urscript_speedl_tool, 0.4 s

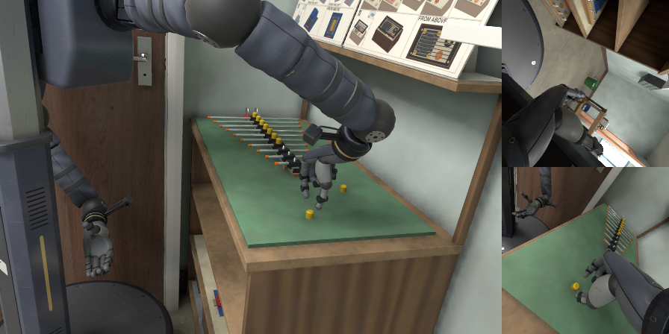R 157 362 734, -1 100 0, -41 -1 91, 17, tips 15 24 125, 15 69 125, 7 43 74, -10 40 66, -21 39 59. L -333 596 841, 7 -48 -87, -47 -79 40, 96, tips 15 12 123, 21 -106 124, 4 -106 125, -13 -107 122, -28 -104 102. Base. Camera 1217, 3 38 92, 100 -9 0

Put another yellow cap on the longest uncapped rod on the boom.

speedl(in_tool([0.002, -0.003, 0.062, 0.01, -0.02, 0.00]), a=5) # right
rq_move(231) # right
set_thumb([0.000, 0.015, 0.000]) # right
set_index([0.000, -0.016, -0.001]) # right
set_middle([0.000, 0.000, 0.000]) # right
set_ring([0.000, 0.000, 0.000]) # right
set_little([0.000, 0.000, 0.000]) # right
speedl(in_tool([0.000, 0.000, 0.000, 0.00, 0.00, 0.00]), a=5) # left
rq_move(0) # left
set_thumb([0.000, 0.000, 0.000]) # left
set_index([0.000, 0.000, 0.000]) # left
set_middle([0.000, 0.000, 0.000]) # left
set_ring([0.000, 0.000, 0.000]) # left
set_little([0.000, 0.000, 0.000]) # left
set_base([0.000, 0.000, 0.000])
